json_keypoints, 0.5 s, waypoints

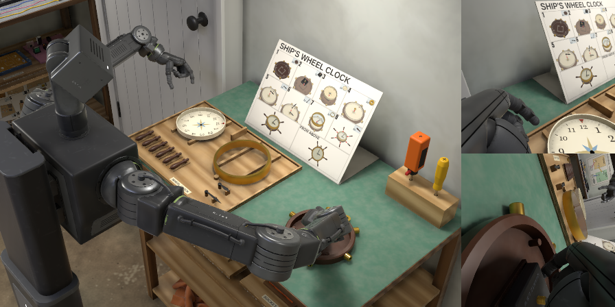R 523 -353 822, 47 -1 -88, 2 100 0, 34, tips 13 7 105, 13 71 105, 5 38 53, -8 35 47, -18 35 43. L 624 349 928, -18 -59 -79, -96 29 0, 41, tips 13 -3 105, 13 -76 105, 6 -37 62, -9 -33 55, -18 -33 50. Base. Camera -446 -1074 2054, 52 58 -63, 74 -67 -1
{"right": {"points": [466.0, -351.3, 927.9, 522.4, -379.7, 822.3, 523.4, -325.3, 822.3], "thumb": [12.9, 7.4, 104.6], "index": [13.0, 71.1, 105.4], "middle": [5.3, 37.6, 53.2], "ring": [-8.3, 35.2, 47.3], "little": [-18.1, 34.5, 43.2]}, "left": {"points": [645.9, 419.9, 1022.7, 595.1, 358.0, 928.3, 653.2, 340.4, 928.1], "thumb": [12.9, -2.9, 104.7], "index": [13.2, -75.5, 105.2], "middle": [5.5, -36.7, 62.4], "ring": [-8.7, -33.5, 55.4], "little": [-17.9, -32.8, 49.7]}, "base": [0.0, 0.0, 0.000]}

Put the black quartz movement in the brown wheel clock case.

{"right": {"points": [465.0, -350.8, 924.9, 521.5, -371.8, 819.3, 522.3, -332.4, 819.2], "thumb": [13.4, 18.7, 103.8], "index": [13.7, 61.0, 105.5], "middle": [5.3, 37.7, 53.2], "ring": [-8.3, 35.3, 47.0], "little": [-17.8, 34.6, 43.3]}, "left": {"points": [645.7, 420.0, 1022.8, 594.8, 358.1, 928.4, 653.2, 340.5, 928.2], "thumb": [12.9, -2.2, 104.4], "middle": [5.5, -36.6, 62.4], "ring": [-8.8, -33.6, 55.3], "little": [-17.7, -32.8, 49.6]}, "base": [0.0, 0.1, 0.000]}
